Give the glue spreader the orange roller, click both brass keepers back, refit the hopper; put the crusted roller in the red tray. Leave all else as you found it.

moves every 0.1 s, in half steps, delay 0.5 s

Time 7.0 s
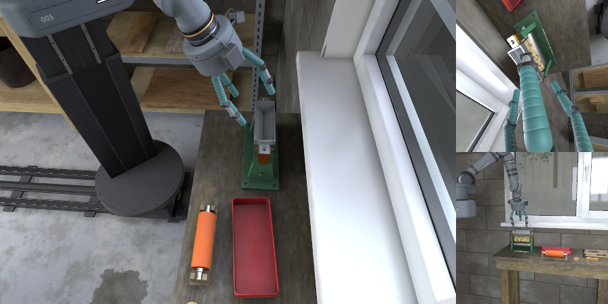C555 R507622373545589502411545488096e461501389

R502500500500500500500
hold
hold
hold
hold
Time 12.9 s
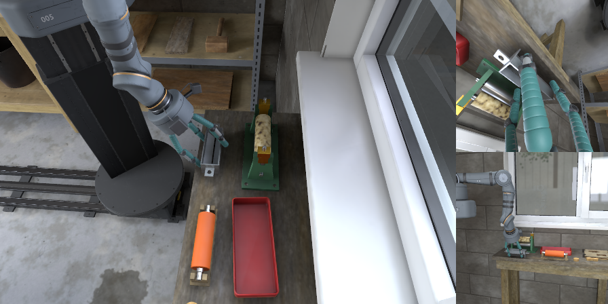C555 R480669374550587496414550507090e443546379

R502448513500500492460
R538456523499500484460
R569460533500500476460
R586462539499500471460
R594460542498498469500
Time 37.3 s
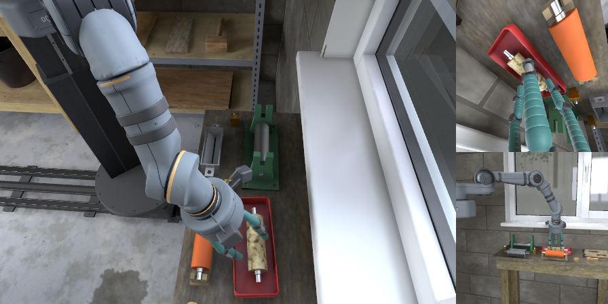C555 R503658305538593501407538498067e456546337

R424510504500508490500
R440508503501506492500
R461506501
R480504500
R494502501500500500500
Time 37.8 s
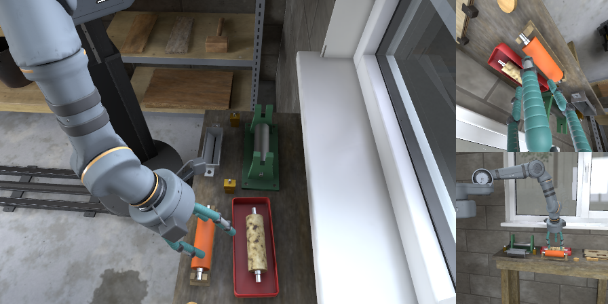C555 R483653306545589498411545506078e443535333

hold
hold
R500500500
hold
hold
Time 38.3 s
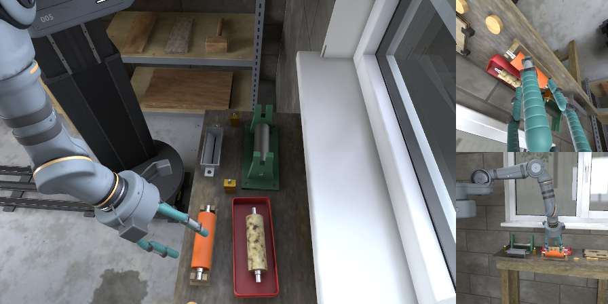C555 R471655306550587496414550509078e432536330

hold
R507514503500496500500
R517530505500494500500
R524544504
R524550500
R518540499
R513524498498500500460
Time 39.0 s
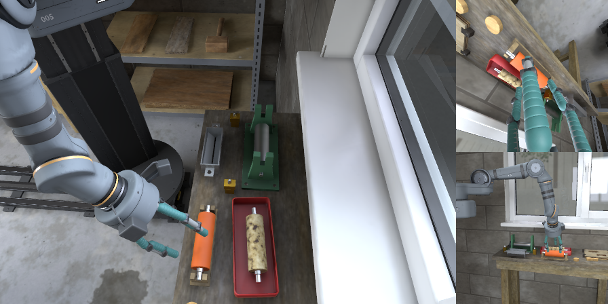C555 R471655306550587496414550509078e431536330

R507512497498500500460
R504506501500500500460
R500500500500500500460
R500500500500500500460
R500500498500500500490
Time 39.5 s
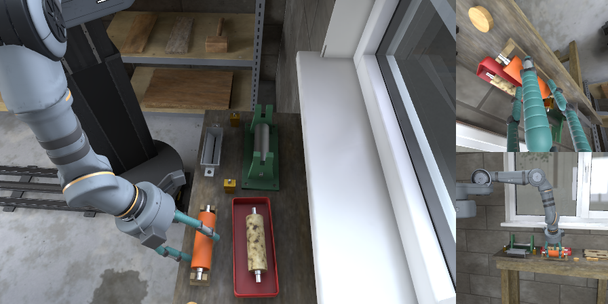C555 R477666307550587498414550507078e435547330

R500500498500500500490
R500500498500500500490
hold
hold
hold
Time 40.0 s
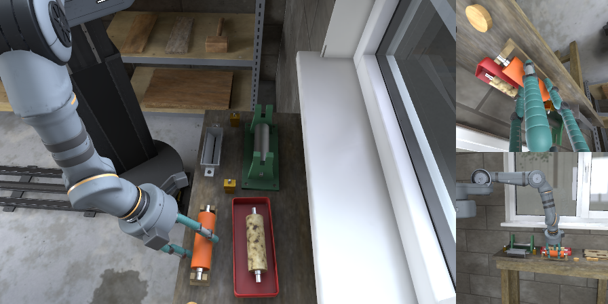C555 R478667307550587498414550506060e436549330

R500488498
R500472500
R501450504
R504430511
R517420530498500498500
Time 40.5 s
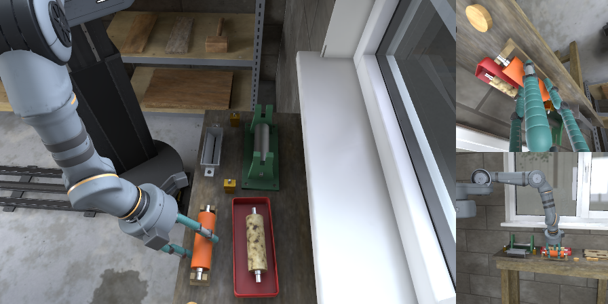C555 R478667307550587498414550506059e436549330

R529422550
R539428566499500496500
R543432573499500496500
R546442580499500496500
R549452584499498496500
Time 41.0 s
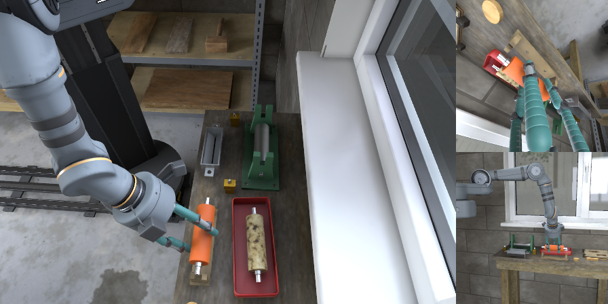C555 R478655308550587497414550506059e437539332

R551468589497498495500
R552482591497498495500
R554490593499500496500
R554496593499500496500
R552498591
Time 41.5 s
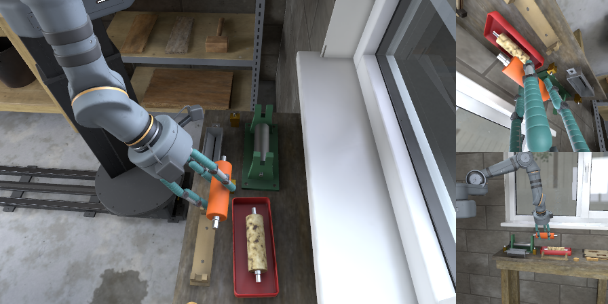C555 R489638327553585494415553506059e444520348

R552498591499498496500
R548500582497498495500
R541506573
R527522550498500498500
R515534527
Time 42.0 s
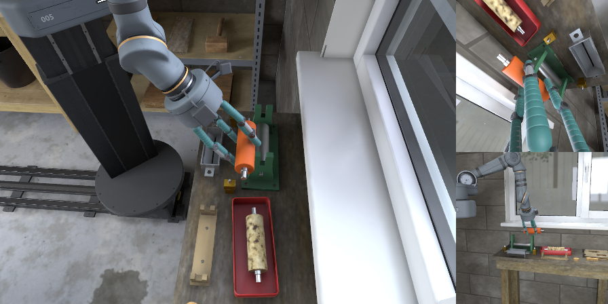C555 R504634352556583492417556504059e455516369

R504530509
R502518502
R500506500
hold
hold
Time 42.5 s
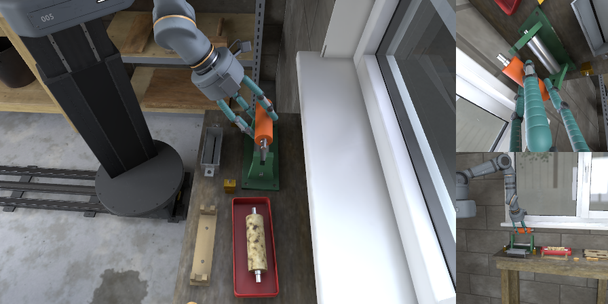C555 R514638371558581491419558502059e464519387

hold
hold
hold
hold
R498506500
R498514500
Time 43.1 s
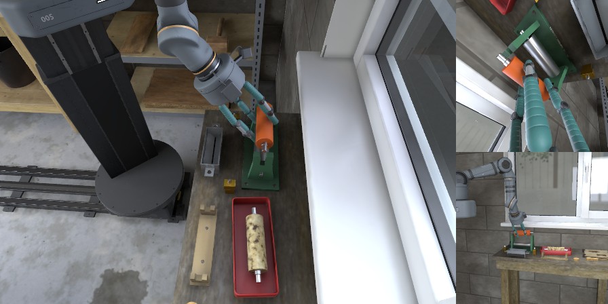C555 R515641371558581491419558502059e466524387

R500516502
R500516502
R499514504
R499512504
R500514502502500500500
R498518500504500501500
R498522498508500500500
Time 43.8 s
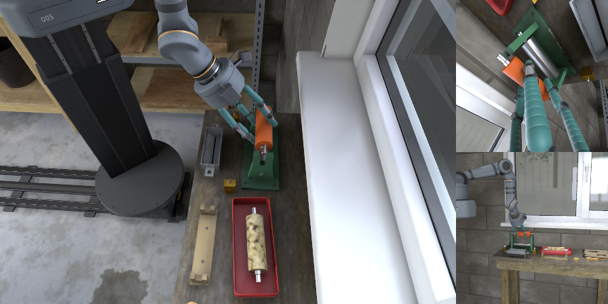C555 R515644371558581491419558502059e466526386

R500524498511500498500
R498520498
R498514500502500498500
R498506502
hold
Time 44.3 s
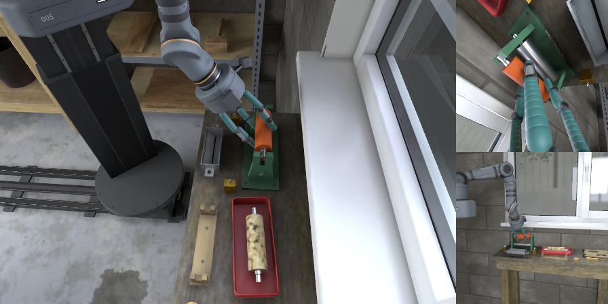C555 R515649372558581492419558503059e467531385

hold
R500502500500500502513
hold
hold
hold
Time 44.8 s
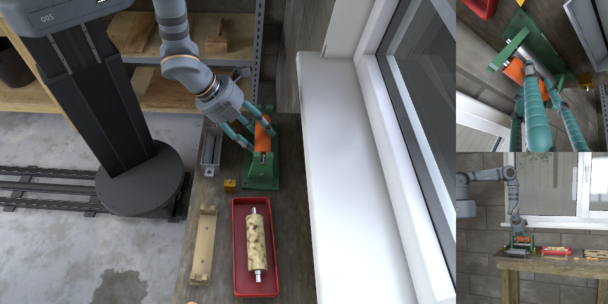C555 R515654372559581497419559506059e467536380

hold
hold
hold
hold
R492488500
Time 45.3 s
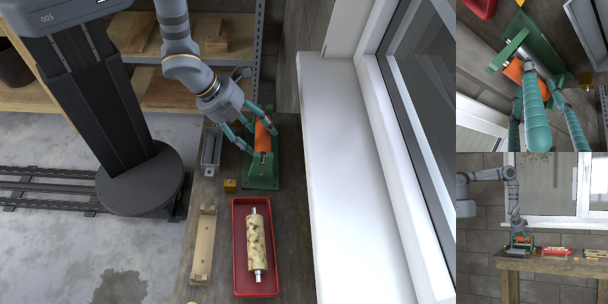C555 R515654372558581497419558506072e468535381

R482474501
R468458498500500498500
R457452492501500496471
R451466466500500488500
R450490442500498480500
R444506420499498473500
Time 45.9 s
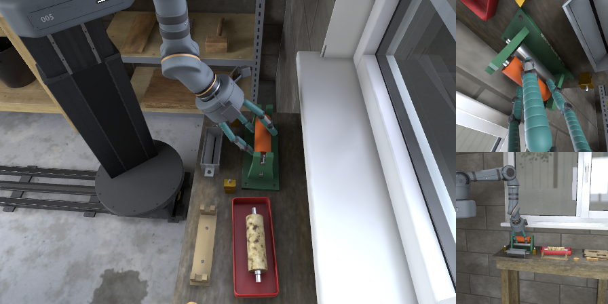C555 R514653372558581497419558506072e467534381

R442512410498500469500
R443518414498500469500
R448528427499500473500
R466544451499500484500
R484556475500500492500
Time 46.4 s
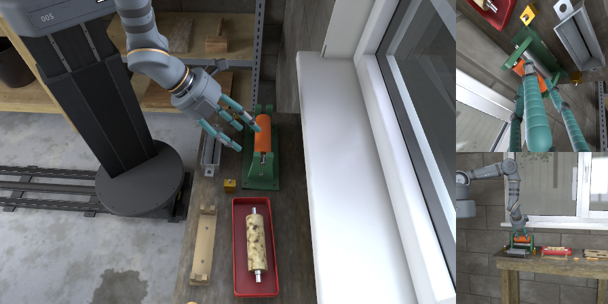C555 R503644365565576496424565505058e454529372

R495546493
R498526500
R500510500
hold
hold
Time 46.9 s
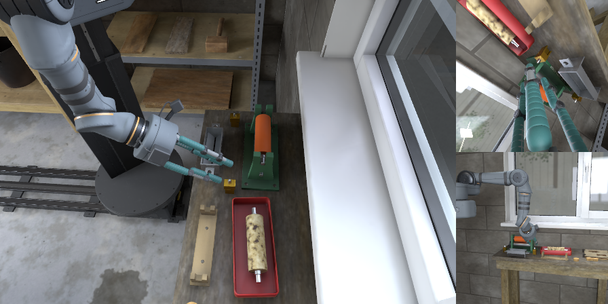C555 R489651345581558495442581504043e430549352

R500500500
hold
hold
hold
R508510500
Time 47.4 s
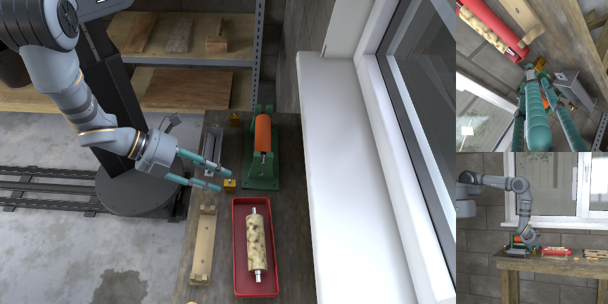C555 R489658344582557495443582504043e429557350

R518522499
R531530500
R535532498
R529524499
R518514499500502500460
R508506500498502500460
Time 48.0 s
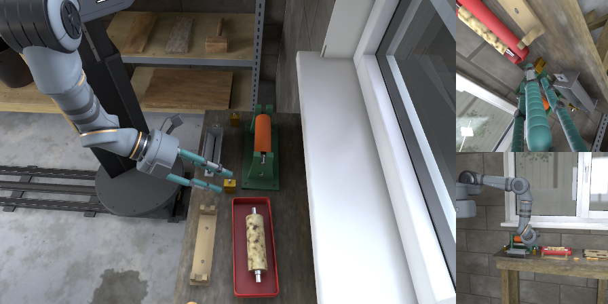C555 R490659344582557495443582504043e429558350

R504502501498500500460
R502502500500500500463
hold
hold
hold
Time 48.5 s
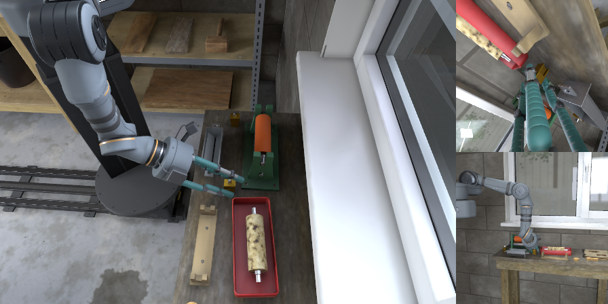C555 R497666343582557495443582505040e436565352

hold
hold
R502488500
R502470500
R500440498
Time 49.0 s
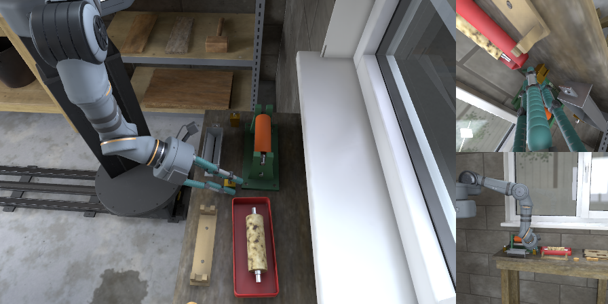C555 R497666343582557495443582504027e436565352

R498416500
R500400500
R504398501
R519408506
R536426513
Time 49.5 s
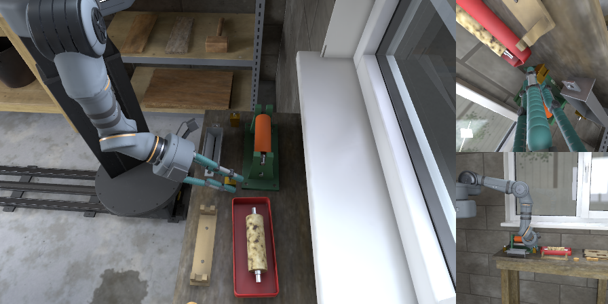C555 R498661344582557495443582504026e437562353

R563452524
R580478529
R576494528
R557500523
R532506512
